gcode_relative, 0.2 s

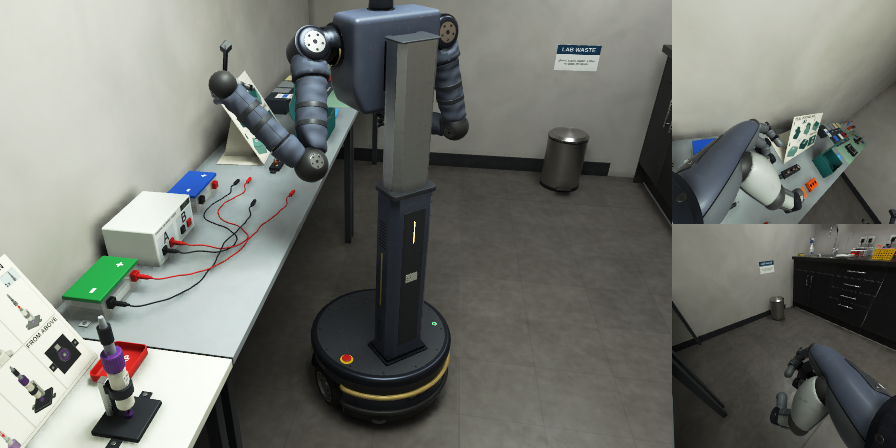R 436 -293 105, 61 -8 -79, -12 -99 1, 13, tips 17 27 106, 17 67 107, 6 43 74, -10 40 66, -22 39 59. L 215 388 417, 46 -80 -37, -84 -53 11, 45, tips 15 -3 123, 15 -84 119, 6 -43 75, -10 -40 66, -22 -39 60. Base. Camera -1361 915 885, 76 -41 -50, -48 -88 -2

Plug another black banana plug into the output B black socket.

T1 G91 G1 X0.0 Y0.0 Z0.0 A0.0 B0.0 C0.0 S12.8
T2 G91 G1 X33.0 Y28.0 Z3.3 A-0.9 B3.5 C5.1 S28.8
T2 M100 (thumb) 0.1 -8.7 -11.8
T2 M100 (index) 0.7 8.1 -4.5
